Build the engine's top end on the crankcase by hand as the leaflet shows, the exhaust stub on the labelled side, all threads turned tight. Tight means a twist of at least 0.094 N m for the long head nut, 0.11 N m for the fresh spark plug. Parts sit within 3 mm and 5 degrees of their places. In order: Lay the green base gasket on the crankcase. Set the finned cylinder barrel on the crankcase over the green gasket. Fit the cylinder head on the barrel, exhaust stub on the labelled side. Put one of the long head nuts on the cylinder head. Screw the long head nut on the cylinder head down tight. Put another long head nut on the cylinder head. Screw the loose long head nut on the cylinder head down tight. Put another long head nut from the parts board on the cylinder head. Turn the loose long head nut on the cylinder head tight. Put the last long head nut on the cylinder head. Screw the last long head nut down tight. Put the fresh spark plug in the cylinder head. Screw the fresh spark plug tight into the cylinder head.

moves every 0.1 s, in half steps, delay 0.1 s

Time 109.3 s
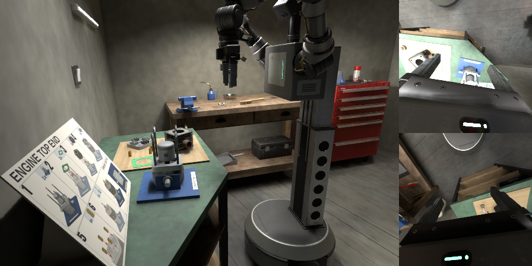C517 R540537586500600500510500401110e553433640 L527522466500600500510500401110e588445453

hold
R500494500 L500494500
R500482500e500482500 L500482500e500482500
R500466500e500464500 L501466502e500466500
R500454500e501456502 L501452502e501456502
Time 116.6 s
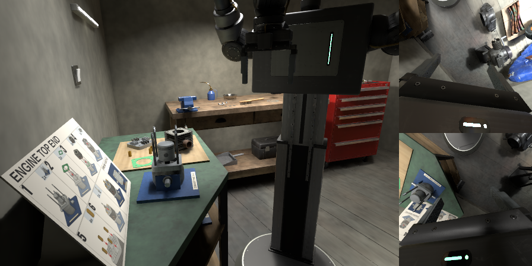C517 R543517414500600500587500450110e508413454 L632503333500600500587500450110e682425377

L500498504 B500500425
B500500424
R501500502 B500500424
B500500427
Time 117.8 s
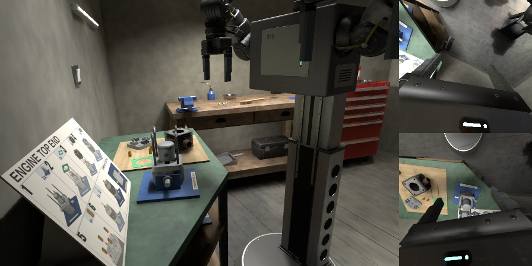C517 R514517454500600500551500414110e503413508 L552502340500600500551500414110e614425353

hold
L502500499
hold
hold
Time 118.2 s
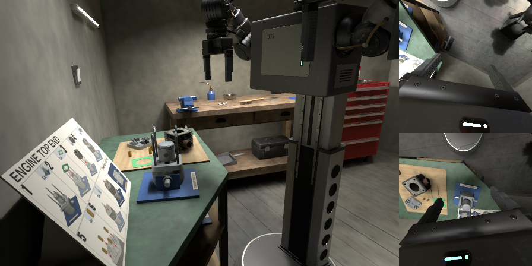C517 R515517454500600500551500414110e503413508 L553502340500600500551500414110e614425353

R486512508500516500500
R473526513500534500500
R458542519500552500500
R445552524500564500500
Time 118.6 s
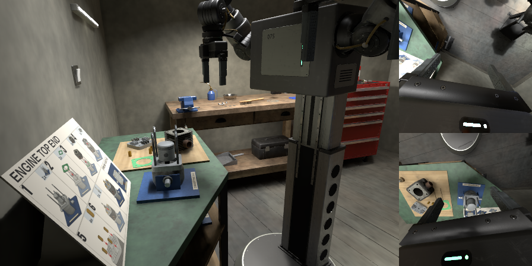C517 R511521455500600500536500407110e500415509 L553502340500600500551500414110e614425353

R438556529500572500500e452538510
R438556529500572500500e445550517
R438558529500574500500e436562523
R439558526499574503500e433572526
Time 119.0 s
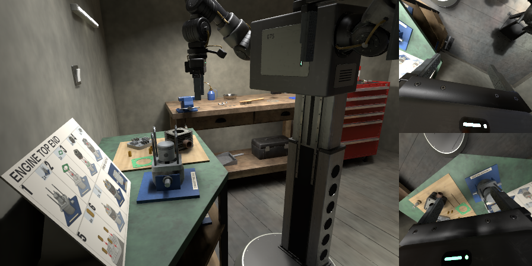C517 R498533461501600500483500401110e489424511 L553502340500600500551500414110e614425353

R439556526499574503500e438572529
R440558528500572500500e444576533
R440556528500572500500e451574534
R438558529501574502500
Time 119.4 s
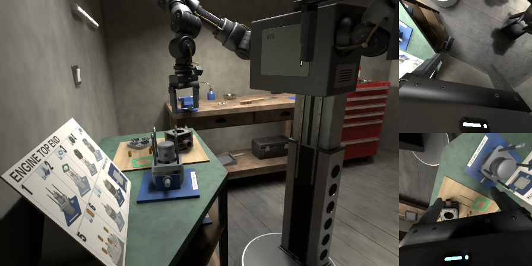C517 R484546467501600500433500426110e476440517 L553502340500600500551500414110e614425353

R440556528501572502500
R440556528500572500500e469564531
R439556526500574500500e470572533
R439558526501572502500
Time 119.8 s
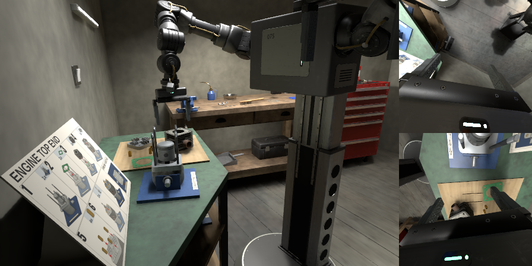C517 R471558473501600500404501473110e468455524 L553502340500600500551500414110e614425353

R440558528499572503500
R440556528499572503500
R441554525500572500500
R439556526500572500500
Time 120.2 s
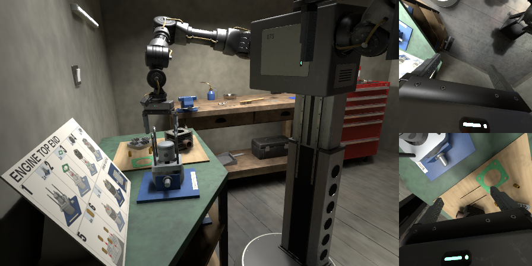C517 R458571479500600500404500527110e463468530 L553502340500600500551500414110e614425353

R439558526501572502500
R440558528501574502500
R440556528499574503500
R443552525499568503500
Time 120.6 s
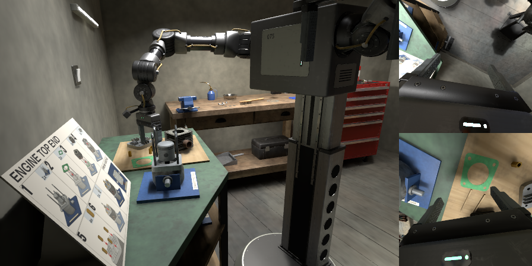C517 R444584484501600500433500574110e462480533 L553502340500600500551500414110e614425353

R454542520500554500500
R468530512500538500500e499524492
R483514507499520503500
hold
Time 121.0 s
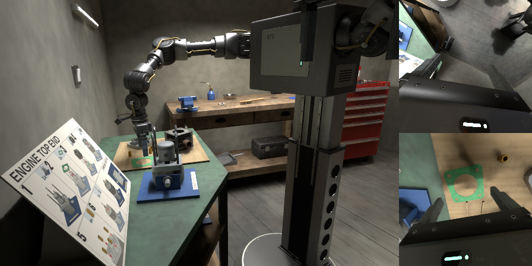C517 R435592488501600500464500593110e461489533 L553502340500600500551500414110e614425353

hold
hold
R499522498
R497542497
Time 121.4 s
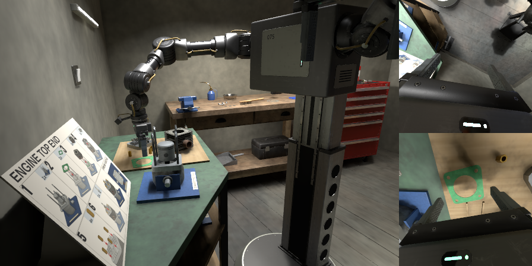C517 R435592488500600500465500594110e461489533 L553502340500600500551500414110e614425353

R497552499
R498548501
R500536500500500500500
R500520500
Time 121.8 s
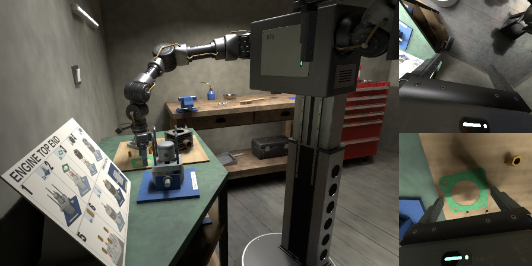C517 R435603488500600500465500594110e462496530 L553502340500600500551500414110e614425353

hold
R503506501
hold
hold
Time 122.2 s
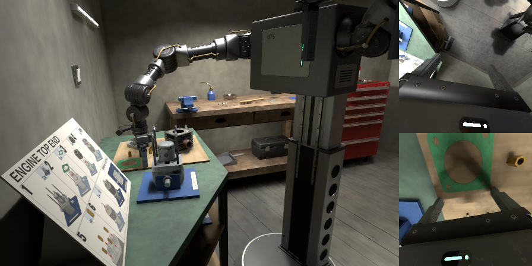C517 R435604488500600500465500594110e462498529 L553502340500600500551500414110e614425353

R501504502500498500500
R498490501500492500500
R493474498500480500500
R483472496500460500500
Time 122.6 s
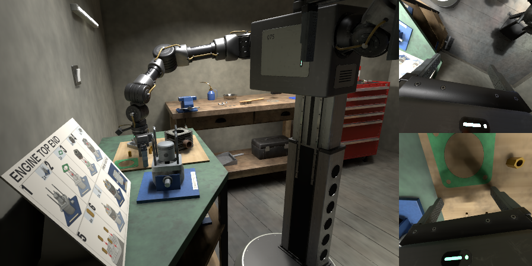C517 R434603488500600500461500592110e462497530 L553502340500600500551500414110e614425353

R476480494500442500500e501490487
R472484494500434500500e501504487
R471486496500432500500e500500483
R471488496500430500500e501500480
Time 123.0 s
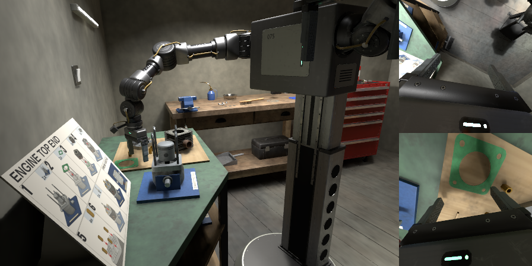C517 R429598487500600500426500567110e462494527 L553502340500600500551500414110e614425353

R470486495500430500500e502502478
R473486496500432500500e502502478
R472486494500432500500e505502474
R472486494501432502500e502502473
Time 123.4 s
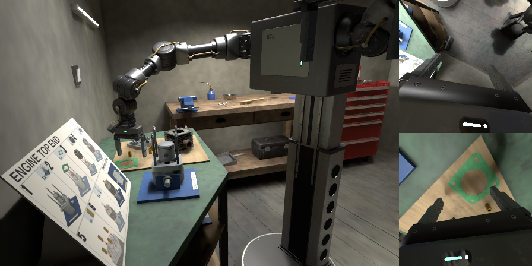C517 R423595486500600500402500521110e462494523 L553502340500600500551500414110e614425353

R473488496501436502500e502506473
R477490496500450500500e506504476
R485494500500464500500e502504482
R493496498500480500500e503504490
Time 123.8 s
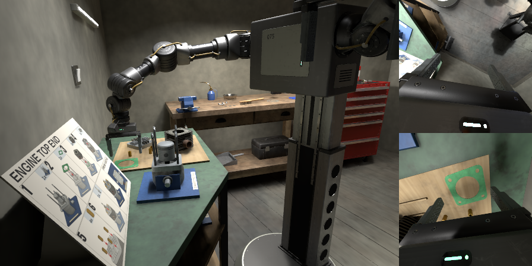C517 R417593485500600500402500479110e464495517 L553502340500600500551500414110e614425353

hold
hold
hold
R498520501
R496540501
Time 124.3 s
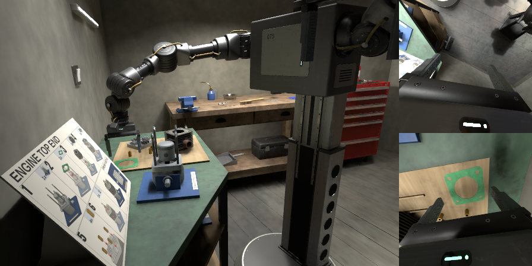C517 R417593485500600500404500473110e464496516 L553502340500600500551500414110e614425353

R498550501
R500546500
R500534500
R500520500
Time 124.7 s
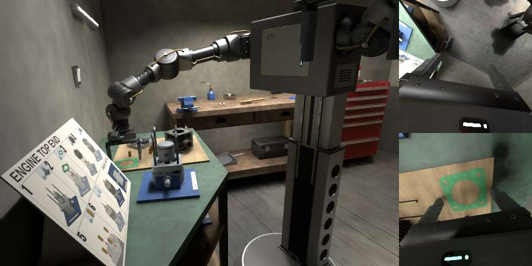C517 R416602485500600500404500473110e466504512 L553502340500600500551500414110e614425353

hold
R501506502
hold
hold
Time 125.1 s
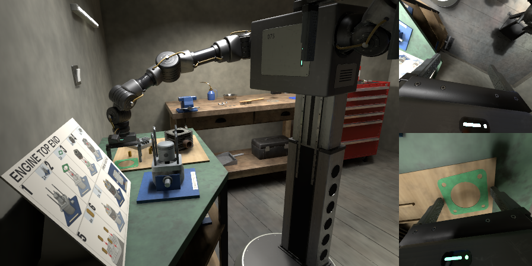C517 R416604485500600500404500473110e467506510 L553502340500600500551500414110e614425353

R501506502500500500488
hold
hold
hold
hold
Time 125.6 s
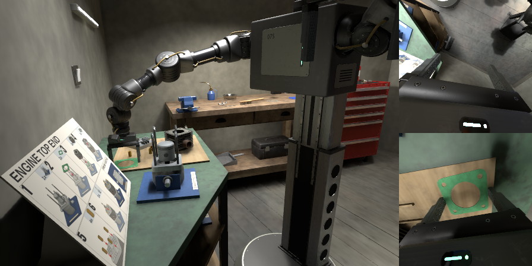C517 R416604485500600500404500473099e467506511 L553502340500600500551500414110e614425353

hold
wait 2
R502482499
R505456496
R514426486500502500500
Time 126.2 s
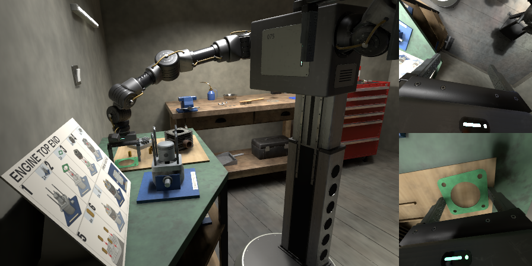C517 R417601484500600500404500473099e466504512 L553502340500600500551500414110e614425353

R529412476
R538404466500504500500
R547406460500504500500
R548410458500504500500
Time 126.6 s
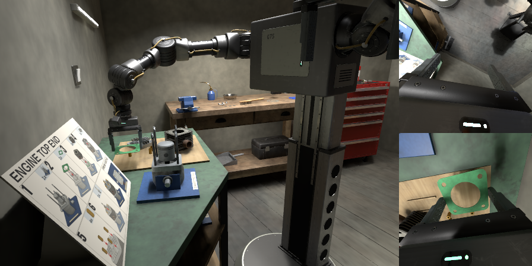C517 R423583479499600500403499476099e463489518 L553502340500600500551500414110e614425353

R548412458499506498500
R548412458501506497500
R547410456502504499500e511436485
R551410454500504500500e515430477
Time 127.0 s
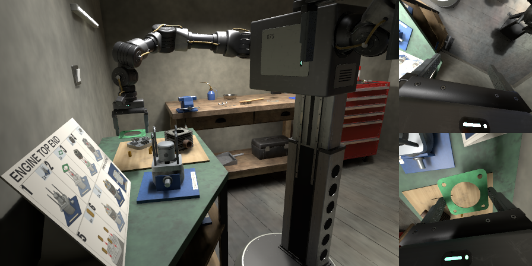C517 R433564470499600500402499479099e463476520 L553502340500600500551500414110e614425353

R553418454499504498500e518432476
R562434444499506498500e522440463
R568458439501508497500e522460457
R575480430500508500500e523474448
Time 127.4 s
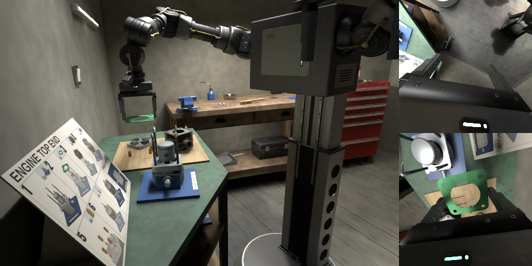C517 R446548458499600500401499483099e467462515 L553502340500600500551500414110e614425353

R579496428500506500500e523482444
R579504428500506500500e523494439
R576508431499508498500
R556520450
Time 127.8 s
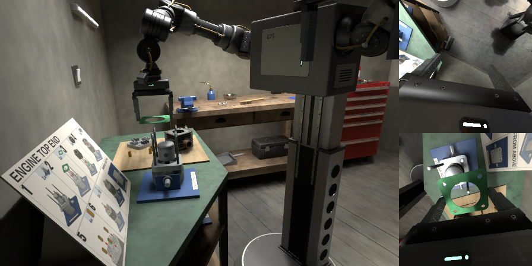C517 R463547443499600500401499488099e472458502 L553502340500600500551500414110e614425353

R531526470
R513520489500502500500
hold
hold
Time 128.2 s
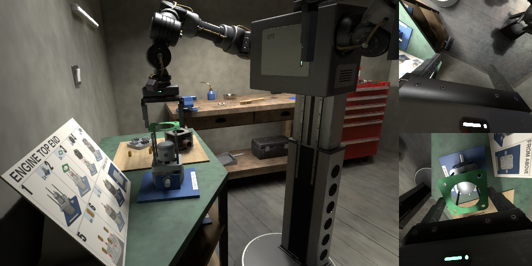C517 R469551437500600501400500491099e475461495 L553502340500600500551500414110e614425353

hold
hold
hold
R498502501
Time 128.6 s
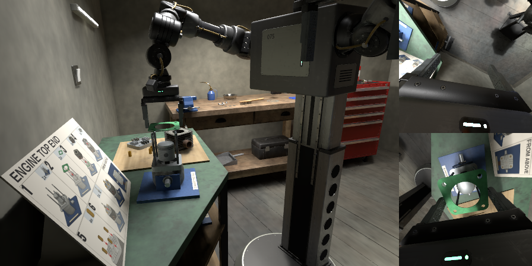C517 R469551438500600500400500491099e475461495 L553502340500600500551500414110e614425353

R498506501
R499508503
R501508502
R500508500498500501500
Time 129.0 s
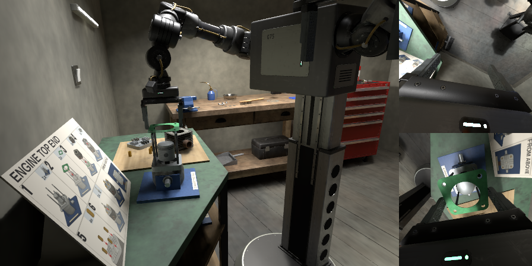C517 R469552438500600500400500491099e474462495 L553502340500600500551500414110e614425353

R500508500
R500508500
R500510500
R500508500
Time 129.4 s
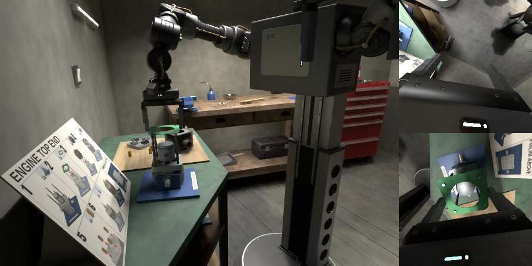C517 R469554438499600500400499491099e474463496 L553502340500600500551500414110e614425353

hold
hold
hold
R501518502
R501536502
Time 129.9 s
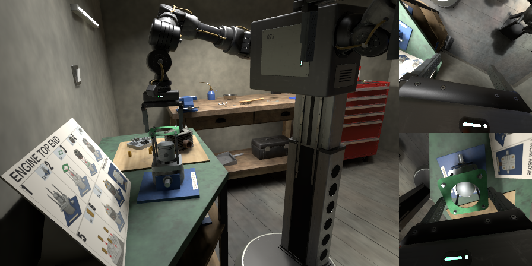C517 R469555438499600500400499491099e474464495 L553502340500600500551500414110e614425353

R500548500
R500548500
R500548500
R500550500
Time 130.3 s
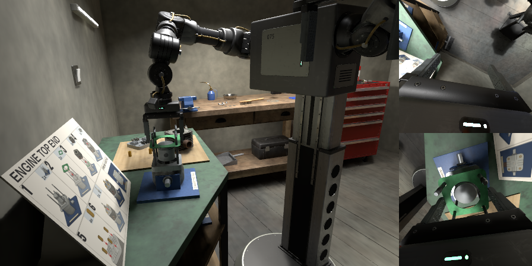C517 R469565438500600500400500491099e473470494 L553502340500600500551500414110e614425353

R501548502
R501546502
R500544500
R500538500
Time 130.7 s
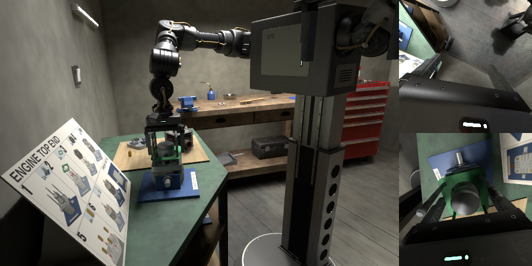C517 R469576438500600500400500491099e472478493 L553502340500600500551500414110e614425353

R500528500
R500516500
hold
hold
